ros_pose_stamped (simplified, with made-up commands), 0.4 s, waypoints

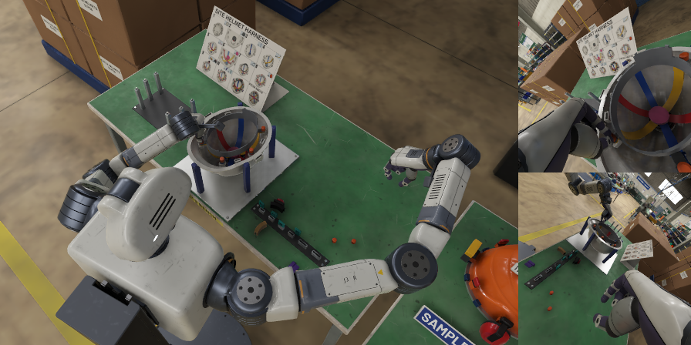R 597 -401 1094, 0 0 -100, 17 99 0, 11, tips 15 28 125, 16 65 125, 6 44 74, -10 41 66, -22 39 59. L 545 245 961, 3 0 -100, -88 -48 -3, 0, tips 15 -38 124, 17 -51 126, 7 -44 72, -10 -40 64, -21 -40 58. Base. Camera -177 -377 2113, 50 27 -83, 47 -88 0
right_pose: {position: {x: 0.5966, y: -0.4009, z: 1.0945}, orientation: {x: -0.085, y: -0.996, z: -0.001, w: 0.001}}
right_gripper: {position: 0.0110}
right_thumb: {thumb_x: 0.0154, thumb_y: 0.0285, thumb_z: 0.1249}
right_index: {index_x: 0.0155, index_y: 0.0653, index_z: 0.1250}
right_middle: {middle_x: 0.0061, middle_y: 0.0437, middle_z: 0.0743}
right_ring: {ring_x: -0.0099, ring_y: 0.0406, ring_z: 0.0660}
right_little: {little_x: -0.0217, little_y: 0.0388, little_z: 0.0594}
left_pose: {position: {x: 0.5450, y: 0.2446, z: 0.9608}, orientation: {x: -0.859, y: 0.511, z: -0.010, w: 0.008}}
left_gripper: {position: 0.0000}
left_thumb: {thumb_x: 0.0148, thumb_y: -0.0384, thumb_z: 0.1243}
left_index: {index_x: 0.0166, index_y: -0.0511, index_z: 0.1255}
left_middle: {middle_x: 0.0065, middle_y: -0.0437, middle_z: 0.0719}
left_ring: {ring_x: -0.0099, ring_y: -0.0404, ring_z: 0.0637}
left_little: {little_x: -0.0210, little_y: -0.0397, little_z: 0.0576}
base: {forward: 0.0000, left: 0.0000, turn_left: 0.000}

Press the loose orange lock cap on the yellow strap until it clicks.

right_pose: {position: {x: 0.5993, y: -0.4007, z: 1.0940}, orientation: {x: -0.080, y: -0.997, z: 0.003, w: 0.002}}
right_gripper: {position: 0.0115}
right_thumb: {thumb_x: 0.0154, thumb_y: 0.0284, thumb_z: 0.1249}
right_index: {index_x: 0.0154, index_y: 0.0658, index_z: 0.1252}
right_middle: {middle_x: 0.0060, middle_y: 0.0436, middle_z: 0.0743}
right_ring: {ring_x: -0.0099, ring_y: 0.0407, ring_z: 0.0658}
right_little: {little_x: -0.0215, little_y: 0.0388, little_z: 0.0593}
left_pose: {position: {x: 0.5433, y: 0.2437, z: 0.9528}, orientation: {x: -0.858, y: 0.514, z: -0.001, w: 0.001}}
left_thumb: {thumb_x: 0.0159, thumb_y: -0.0496, thumb_z: 0.1212}
left_index: {index_x: 0.0186, index_y: -0.0393, index_z: 0.1215}
left_middle: {middle_x: 0.0063, middle_y: -0.0437, middle_z: 0.0673}
left_ring: {ring_x: -0.0098, ring_y: -0.0413, ring_z: 0.0591}
left_little: {little_x: -0.0209, little_y: -0.0404, little_z: 0.0542}
base: {forward: 0.0002, left: 0.0006, turn_left: 0.000}
